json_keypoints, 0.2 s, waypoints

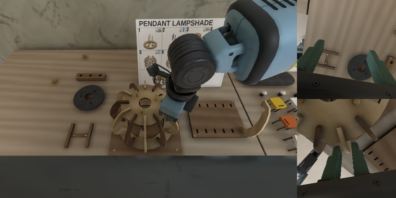R 359 -72 166, 0 0 -100, 87 -50 0, 19. L 395 426 279, -2 21 -98, 100 5 -1, 76. Base. Head 0 57. Camera 178 0 532, 54 0 -84, 0 -100 0
{"right": {"points": [358.7, -72.6, 286.2, 341.7, -62.7, 166.3, 375.3, -82.1, 166.2]}, "left": {"points": [397.0, 400.7, 396.4, 442.8, 427.8, 278.6, 346.8, 423.5, 279.6]}, "base": [0.0, 0.0, 0.000], "head": [-0.001, 0.995]}

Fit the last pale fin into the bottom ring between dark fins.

{"right": {"points": [358.5, -112.7, 336.2, 342.7, -99.9, 216.2, 374.3, -124.8, 216.2]}, "left": {"points": [397.6, 399.8, 396.3, 443.4, 426.8, 278.4, 347.3, 423.0, 279.5]}, "base": [0.0, -0.2, 0.000], "head": [-0.006, 0.991]}
